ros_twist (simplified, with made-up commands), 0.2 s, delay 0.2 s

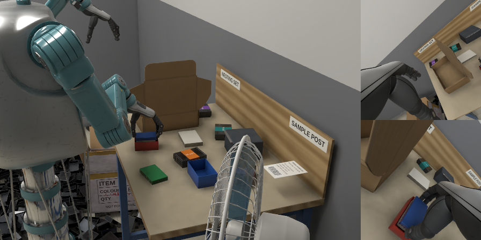R 408 5 59, -1 -2 -100, 88 -47 0, 71, tips 15 4 124, 21 90 125, 4 91 125. L 384 273 373, 0 0 -100, -99 14 0, 96, tips 15 12 123, 21 -106 124, 4 -106 125. Base. Camera -270 -1186 713, 53 75 -40, 82 -58 0

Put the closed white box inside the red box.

right_twist: {linear: {x: 0.000, y: 0.000, z: 0.000}, angular: {x: 0.00, y: 0.00, z: 0.00}}
right_gripper: {position: 0.056}
right_thumb: {thumb_x: 0.000, thumb_y: 0.000, thumb_z: 0.000}
right_index: {index_x: 0.000, index_y: 0.000, index_z: 0.000}
right_middle: {middle_x: 0.000, middle_y: 0.000, middle_z: 0.000}
left_twist: {linear: {x: 0.000, y: 0.000, z: 0.000}, angular: {x: 0.00, y: 0.00, z: 0.00}}
left_gripper: {position: 0.096}
left_thumb: {thumb_x: 0.000, thumb_y: 0.000, thumb_z: 0.000}
left_index: {index_x: 0.000, index_y: 0.000, index_z: 0.000}
left_middle: {middle_x: 0.000, middle_y: 0.000, middle_z: 0.000}
cmd_vel: {linear: {x: 0.000, y: 0.000}, angular: {z: 0.00}}
